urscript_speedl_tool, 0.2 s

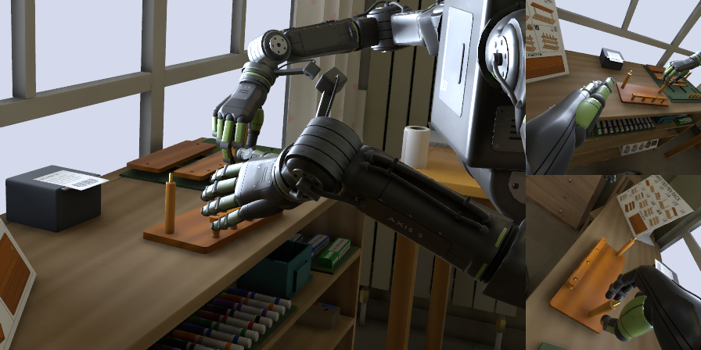R -17 375 1511, -2 100 -5, -47 -5 -88, 25, tips 15 27 124, 24 66 125, 6 66 125, -10 41 66, -21 39 59. L 50 311 1045, 35 58 74, 92 -7 -38, 29, tips 56 -104 74, 27 -143 97, 4 -153 102, -18 -145 97, -39 -122 87. Base. Camera 469, 2 26 97, 100 -6 0

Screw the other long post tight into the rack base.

speedl(in_tool([-0.003, -0.001, -0.003, 0.02, 0.11, -1.79]), a=5) # right
rq_move(190) # right
set_thumb([0.000, 0.000, 0.000]) # right
set_index([0.000, 0.000, 0.000]) # right
set_middle([0.000, 0.000, 0.000]) # right
set_ring([0.000, 0.000, 0.000]) # right
set_little([0.000, 0.000, 0.000]) # right
speedl(in_tool([0.000, 0.000, 0.000, 0.00, 0.00, 0.00]), a=5) # left
rq_move(177) # left
set_thumb([0.000, 0.000, 0.000]) # left
set_index([0.000, 0.000, 0.000]) # left
set_middle([0.000, 0.000, 0.000]) # left
set_ring([0.000, 0.000, 0.000]) # left
set_little([0.000, 0.000, 0.000]) # left
set_base([0.000, 0.000, 0.00])
